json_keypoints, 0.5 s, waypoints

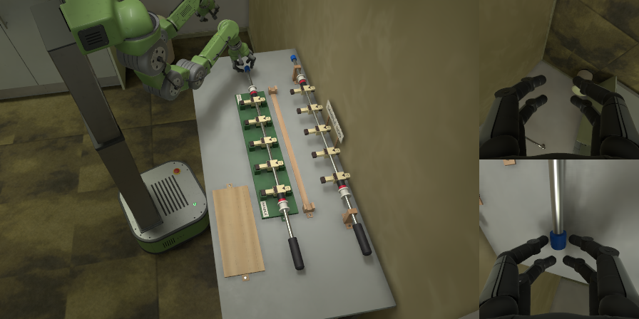R 597 89 52, 36 3 -93, -89 31 -33, 31, tips 18 -24 146, 18 23 147, -18 13 143, -18 -13 143. L 600 490 101, 35 51 -79, -91 0 -40, 41, tips 18 28 147, 18 -28 147, -18 -28 146, -18 28 147. Base. Camera -82 -1095 1231, 27 50 -82, 87 -49 -1
{"right": {"points": [554.5, 86.2, 163.8, 619.9, 81.4, 60.1, 574.6, 97.4, 43.3], "thumb": [18.3, -23.7, 146.3], "index": [18.4, 23.2, 146.8], "middle": [-18.4, 13.3, 143.2], "ring": [-18.4, -12.9, 143.3]}, "left": {"points": [558.6, 428.5, 195.2, 572.2, 489.4, 88.4, 627.9, 489.7, 113.0], "thumb": [18.3, 28.5, 146.8], "index": [18.4, -28.4, 146.6], "middle": [-18.4, -27.7, 146.5], "ring": [-18.4, 27.9, 146.7]}, "base": [0.0, 0.0, 0.000]}

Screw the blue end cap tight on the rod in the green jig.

{"right": {"points": [547.5, 88.9, 193.1, 615.2, 83.3, 90.3, 565.4, 100.9, 71.8], "thumb": [18.3, -26.0, 146.4], "index": [18.4, 25.8, 146.8], "middle": [-18.4, 25.4, 146.7], "ring": [-18.4, -25.8, 146.7]}, "left": {"points": [558.7, 427.9, 217.4, 572.3, 489.0, 110.6, 628.1, 489.3, 135.3], "thumb": [18.1, 28.7, 147.0], "index": [18.4, -28.3, 146.6], "middle": [-18.4, -27.8, 146.5], "ring": [-18.4, 27.6, 146.6]}}
